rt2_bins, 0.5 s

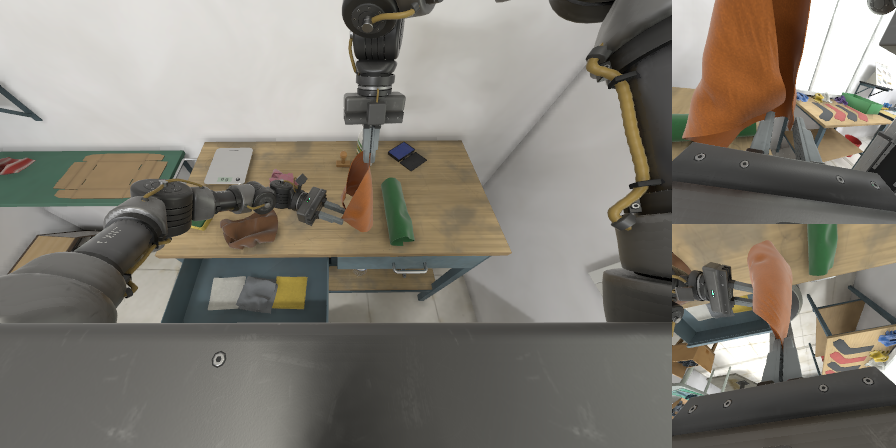R 502 -74 1227, -34 -2 -94, 4 -100 0, 2. L 482 -17 1016, -40 -92 0, -92 40 0, 27. Base. Head 0 59. Camera 118 0 1574, 52 0 -86, 0 -100 0

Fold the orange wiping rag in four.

0 128 128 128 128 128 128 255 119 121 125 128 128 128 193 128 128 128 128 128
